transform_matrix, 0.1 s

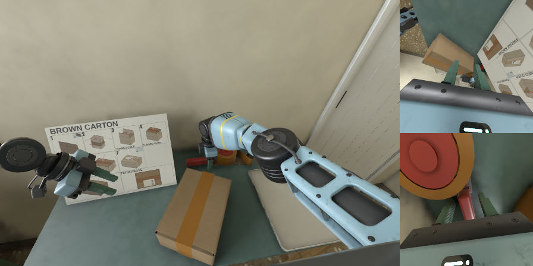R 607 -128 19, 1 0 -100, -100 -2 -1, 55. L 419 203 194, 7 -58 -81, 99 11 1, 35. Base. Head -9 40. Camera 112 -13 621, 76 -11 -64, -15 -99 0
right matrix: 0.018 -1.000 0.010 0.607 -1.000 -0.018 -0.002 -0.128 0.002 -0.009 -1.000 0.019; gripper: 0.055
left matrix: -0.087 0.994 0.073 0.419 0.807 0.113 -0.579 0.203 -0.584 0.008 -0.812 0.194; gripper: 0.035
base: 0.000 0.000 0.000
head: -0.149 0.701

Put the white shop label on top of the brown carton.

right matrix: 0.018 -1.000 0.011 0.607 -1.000 -0.018 -0.002 -0.128 0.003 -0.010 -1.000 0.038
left matrix: -0.087 0.994 0.073 0.419 0.808 0.113 -0.578 0.203 -0.582 0.009 -0.813 0.194
